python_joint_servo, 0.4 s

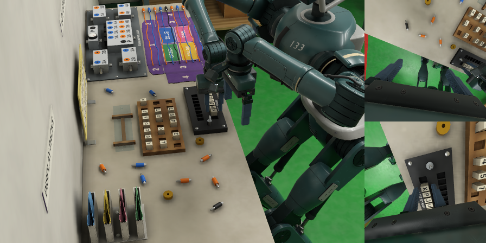R joints 116 24 -118 125 -78 64 12, 324 -70 49, 0 0 -100, 98 -18 0, 32. L joints 129 49 -101 115 -59 97 -115, 360 188 239, 0 0 -100, 0 -100 0, 110. Torso joints 289. Base. Camera 830 1209 1083, -23 -75 -62, -95 31 -2
right.servo_j([2.028, 0.427, -2.051, 2.179, -1.359, 1.123, 0.215])
right.gripper.move(0.032)
left.servo_j([2.257, 0.855, -1.755, 2.003, -1.025, 1.694, -2.000])
left.gripper.move(0.110)
torso.move(0.289)
base.move(0.000, 0.000, 0.000)

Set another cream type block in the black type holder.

right.servo_j([2.047, 0.466, -2.022, 1.969, -1.243, 1.223, -0.039])
left.servo_j([2.259, 0.854, -1.754, 2.000, -1.023, 1.697, -2.001])
torso.move(0.288)
